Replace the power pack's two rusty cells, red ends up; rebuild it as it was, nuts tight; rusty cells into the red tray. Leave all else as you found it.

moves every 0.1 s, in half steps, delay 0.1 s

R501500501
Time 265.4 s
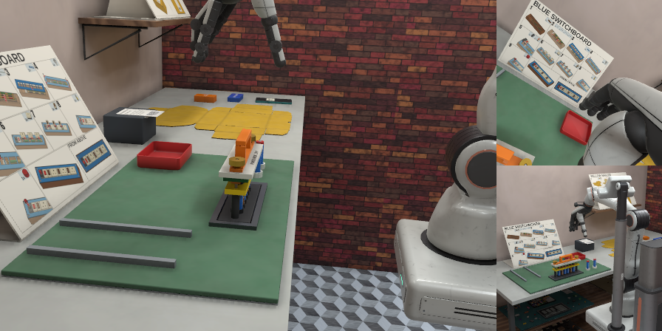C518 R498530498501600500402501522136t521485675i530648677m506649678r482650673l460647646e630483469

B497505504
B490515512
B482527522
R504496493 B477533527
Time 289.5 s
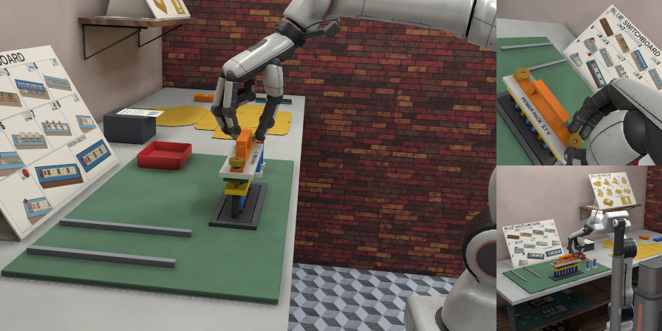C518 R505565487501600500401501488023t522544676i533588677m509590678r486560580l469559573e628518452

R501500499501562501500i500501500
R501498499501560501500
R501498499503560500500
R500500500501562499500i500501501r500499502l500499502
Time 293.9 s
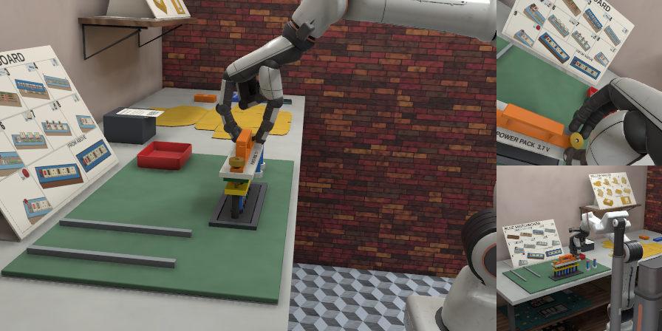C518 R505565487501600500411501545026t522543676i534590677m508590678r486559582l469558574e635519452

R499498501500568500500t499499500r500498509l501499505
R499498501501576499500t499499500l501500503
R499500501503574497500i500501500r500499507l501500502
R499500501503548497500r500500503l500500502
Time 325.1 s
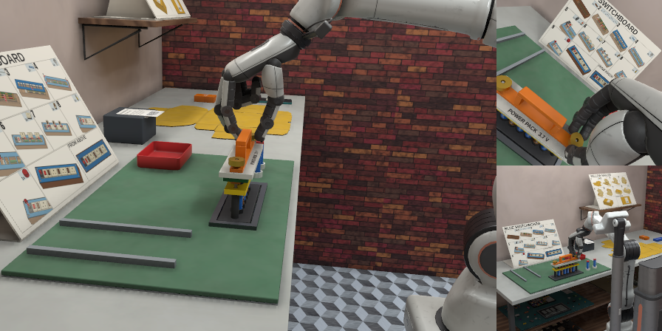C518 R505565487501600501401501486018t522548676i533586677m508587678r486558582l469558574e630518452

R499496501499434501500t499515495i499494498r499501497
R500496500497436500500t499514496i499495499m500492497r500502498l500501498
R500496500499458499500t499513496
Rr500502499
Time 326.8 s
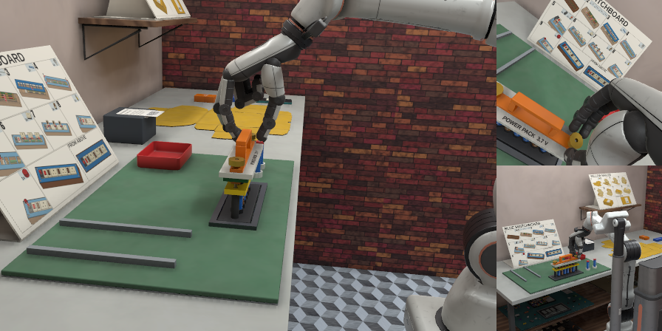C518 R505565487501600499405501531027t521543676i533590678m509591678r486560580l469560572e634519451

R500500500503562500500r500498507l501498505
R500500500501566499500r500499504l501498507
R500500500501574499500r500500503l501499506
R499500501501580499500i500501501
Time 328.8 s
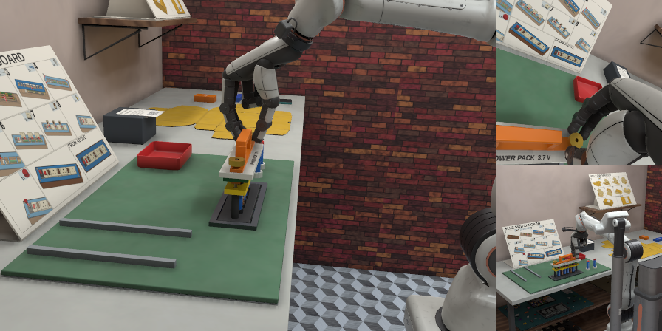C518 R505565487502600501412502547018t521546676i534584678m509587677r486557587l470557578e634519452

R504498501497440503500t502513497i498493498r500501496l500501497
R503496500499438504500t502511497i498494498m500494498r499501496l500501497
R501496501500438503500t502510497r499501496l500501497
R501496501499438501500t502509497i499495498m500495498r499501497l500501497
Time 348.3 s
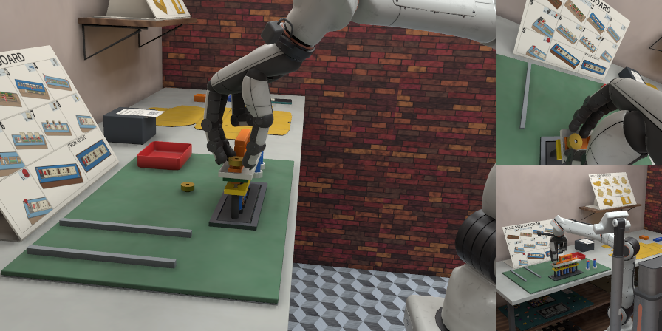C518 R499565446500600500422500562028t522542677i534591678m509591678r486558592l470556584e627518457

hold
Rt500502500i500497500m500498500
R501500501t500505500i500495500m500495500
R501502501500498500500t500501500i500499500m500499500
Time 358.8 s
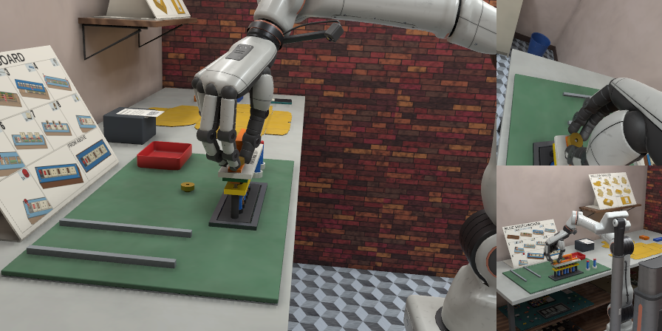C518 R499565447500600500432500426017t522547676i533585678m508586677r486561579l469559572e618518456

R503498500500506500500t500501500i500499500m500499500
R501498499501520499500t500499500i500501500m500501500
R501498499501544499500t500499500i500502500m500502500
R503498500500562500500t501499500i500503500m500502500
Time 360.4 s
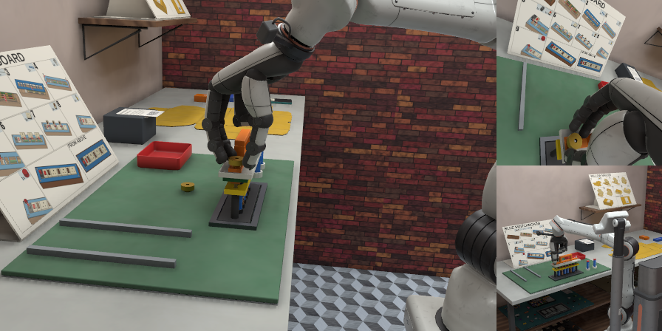C518 R499564446499600499429500570028t521542676i533591678m509592678r486556592l470555584e625518456

hold
R501500501501500499500r500501501
hold
hold
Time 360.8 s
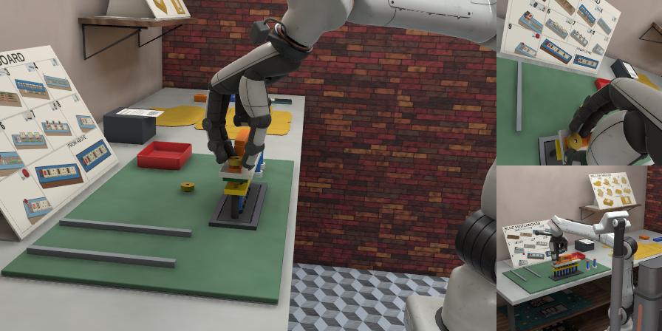C518 R499565446500600500429500570028t521542676i533591678m509592678r486557593l469555585e624518456

R501500501501498499500t500503500i500497500m500496500
R503502500501496499500t500504500i500496500m500495500
R501502499500494500500i500496500m500495500
R501500501499488501500t500502500i500499500m500499500l501500500
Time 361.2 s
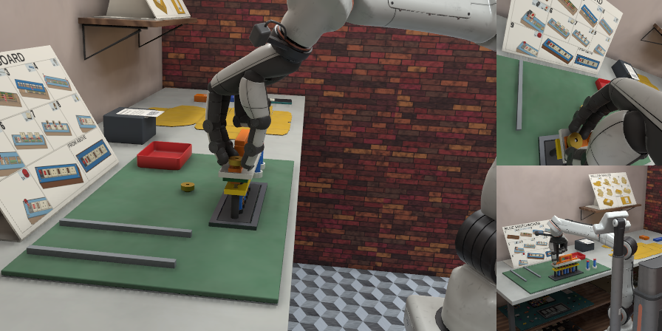C518 R499565446501600500427500568021t521545676i534588678m509588678r486557593l469555585e624518456

R501498501500458500500t501510497i499496499m499495498r500500497l501501497
R501498501500430500500t501515496i499494498m499494497r500500496l501501496
R501498501499426501500t501515495i499494498m500493497r500500496
R501498501497432503500t501516495i499494498m500493497r500500496l501501496
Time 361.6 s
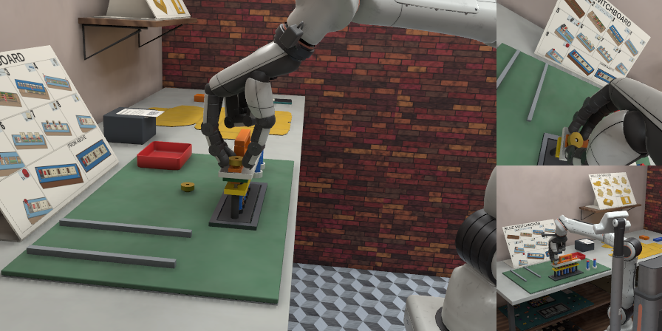C518 R499565446502600501404502526018t522547676i533586677m509587677r486557589l470556581e632518457

R501498501497436503500t501517495i499493498m500492497r500500496
R501498501499438501500t501518494i499492497m500491496r500501496l501501497
R501498501499440501500r499501496l500501497
R500496500499438501500t501518494i499491497m500490496r499501496l500500497
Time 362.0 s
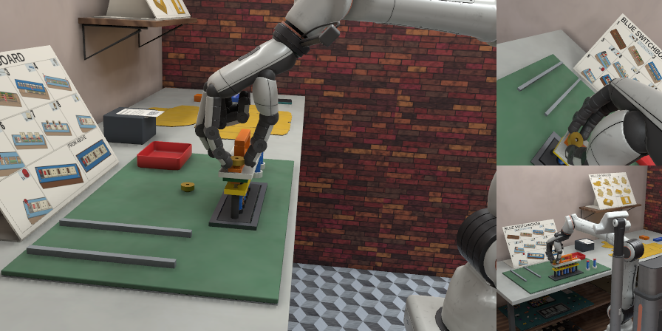C518 R499565447501600501402502479017t522548676i534586677m509587677r486558584l470558576e632518455

R500496500499440501500i499492498r499501496l500501497
R500496500499438501500
R500496500499436501500m500491497r500502498l500501498
R500498500497436500500t501517495i498493498r500502498l500501498
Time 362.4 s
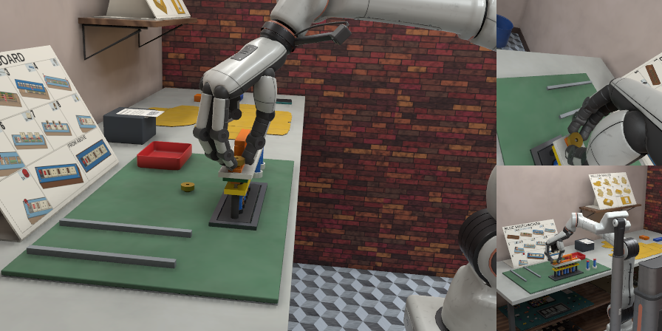C518 R499565447500600502420501441017t522547676i534585677m509586677r486559581l469559574e624518455

R501498499499458499500t501516495i498494498m499492497
R501498499499484499500t501515496i499495498m499493497r499502499
Rt500514496
Rm500494498
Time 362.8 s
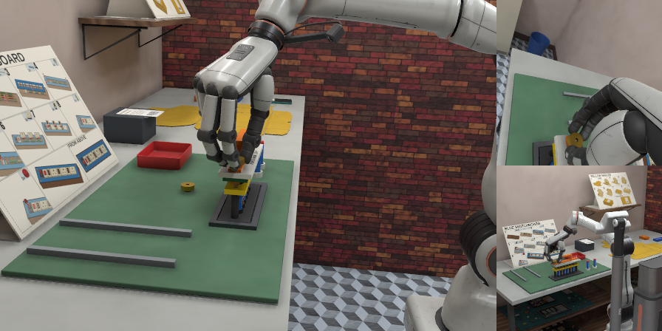C518 R499565447499600501432500426017t522547676i534585677m508586677r485561579l469560572e619518456

Rt500511497i499496499m500495498
R501498499499504499500t500505499i499499500m500498499
R501498499499510499500t501500500i500501500m500501500
R503498500501530499500t500499500i500501500
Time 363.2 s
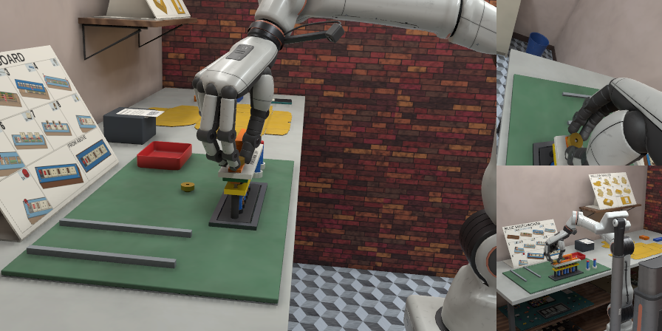C518 R499565447500600500428500431020t521545676i534586677m508587678r485561580l469560572e619518456

R503498500501552499500t500499500i500502500m500502500
R501498499500564500500t500498500i500502500m500502500
R503498500501564501500i500502500m500502500
R503498500501562501500
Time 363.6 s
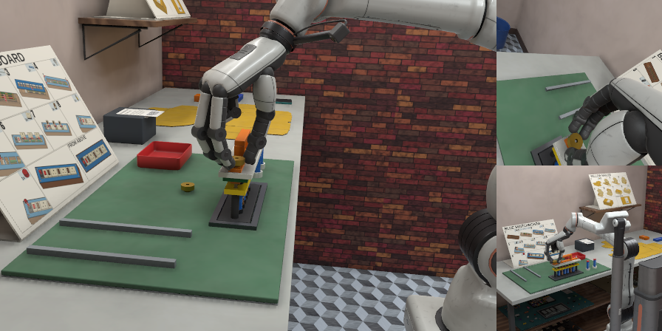C518 R499565446501600500405501470024t521543676i534589677m508590678r485561580l469560572e629518455

R503498500501560501500t501499500m500501500r500499502l500499502
R500498500501560501500i500501500m500502500r500500505l500500504
R500498500501562501500t500499500i500502500r501499506l500498505
R500498500503562500500t500499500r501499504l501497508
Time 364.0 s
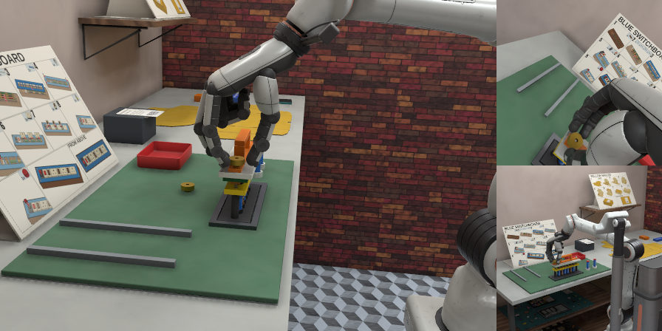C518 R499565446501600499401501510027t521542676i534590677m508591678r486560584l468559576e634518456

R500498500503564500500r500496506
R500498500503572500500r500497506l501500502
R500500500501578499500r500499506l501500502
R499500501503564500500r500500503l501500502
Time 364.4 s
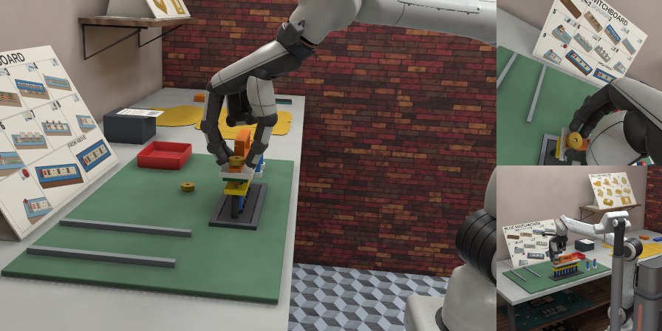C518 R499565446500600499424501565028t521542676i534591677m508592678r486557592l469556582e628518457

R499500501503530500500r500500502
Rl500499502
hold
hold
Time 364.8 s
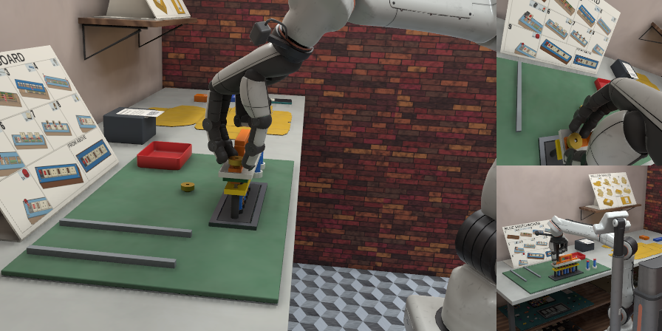C518 R499565446500600500429500570028t521542676i534591677m508592678r486557593l469555585e624518456

Rl501500500
Rt500502500i500499500m500498500
R501498501500498500500t500504500i500497500m500495500
R501500501500496500500
R501500501500494500500t500503500i500497500
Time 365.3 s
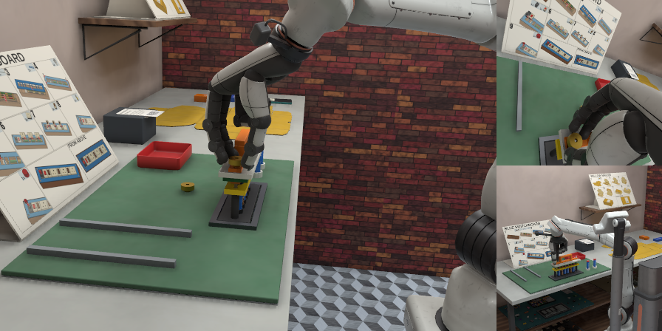C518 R499565446500600500428500569022t522545676i534588677m508588678r486557593l470555585e624518456

R500500500500488500500t500503499i499500500m500499499
R501498501500460500500t501511497i499497499m500495498r500501496l500500497
R501498501500432500500r500500496l501500496
R501498501499428501500t500512497i500496499m500494498r500500496
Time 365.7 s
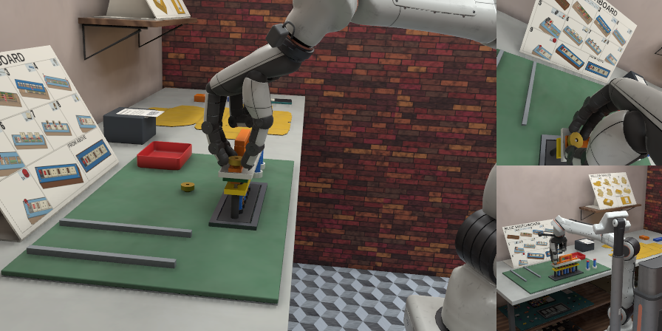C518 R499565446502600501411501545019t522547676i533587677m508587677r486557590l470556582e630518457

R501498501499432501500t500514496i499495498m500493497r500500496l501501496
R501498501499436501500t500516495i499494498m500492497r499500496
R501498501497438503500t500517494i499493498m500491496r499501496l501501497
R501496501497438503500t501519494m500490496r500501496l500501497
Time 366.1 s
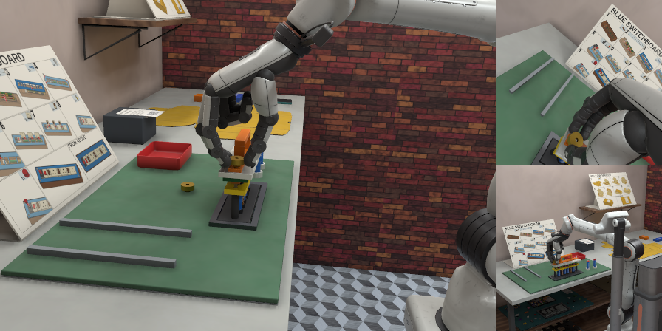C518 R499565446502600501400502496017t522548676i533586677m508587677r486557586l470557578e633518456

R499496501499440501500t501520494i499492498r500501496l500501497
R499496501499440501500t501519494r500501496l500501497
R500496500499438501500i499493498l500501497
R500498500499434501500t500517494i499494498m500491496r499502498l500501498
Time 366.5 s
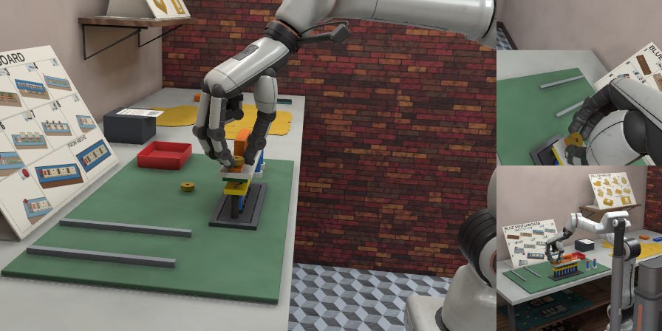C518 R499565447500600502413501452017t522548676i533586677m509587677r486558581l469558574e627518455

R500498500499436499500t500515495i499496498m500492497
R500496500499458499500t500514495m500493497r499502499l500501499
R501498499499484499500i499496499r500502499
Rt500517495i499494499m500492497
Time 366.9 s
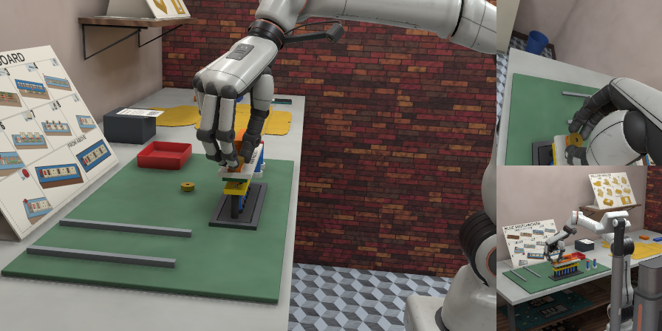C518 R499565447499600501432500426018t522547676i533586677m509587677r486560580l469560572e618518456

R501496499499500499500t501520494i499493498m499490496
hold
Rt500518495
R501498499500504500500t500507498i500497499m501496499
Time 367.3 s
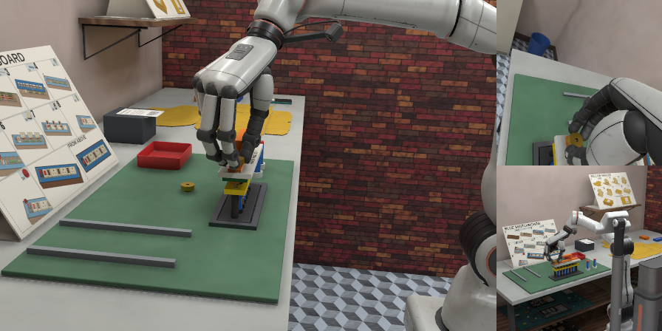C518 R499565447500600501432500426017t522547676i533586677m508586677r486561579l469560572e618518456

R501498499500510500500t500499500i500501500m501501500
R503498500500530500500t500499500i500502500m501502500
R503498500499552499500t500499500i500502501m500502500
R501498499500564500500t500499500i500502500m500502500
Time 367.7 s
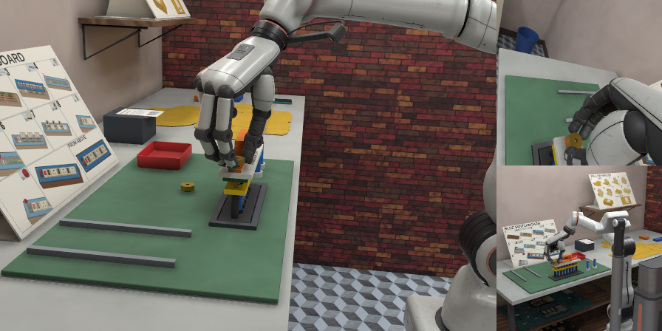C518 R499565447501600500418501443022t522545676i533588677m509588678r486561579l469560572e624518455

R501498499501564501500
R503498500501562501500
R503498500501562501500t501500499
R501498499501562501500
